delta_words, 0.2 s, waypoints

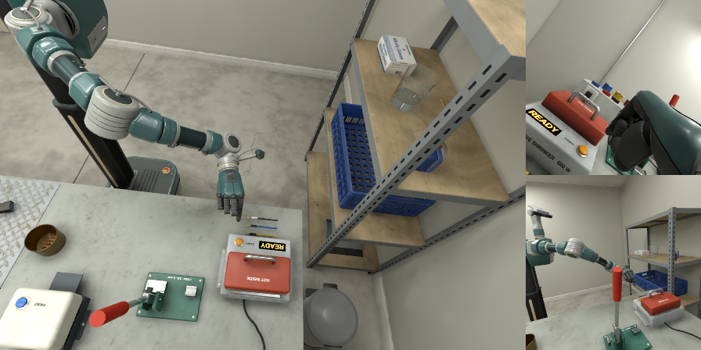R 6 729 325, 10 74 -67, 11 -67 -73, 0, tips 21 44 81, 17 47 124, 6 43 74, -10 40 66, -22 39 59. Camera 1732, 9 83 55, 99 -11 0

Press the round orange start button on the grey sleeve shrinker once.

R left 2 up 15 away 19 tipaway 0t501501500i499500500m500500500r500500500l500500500
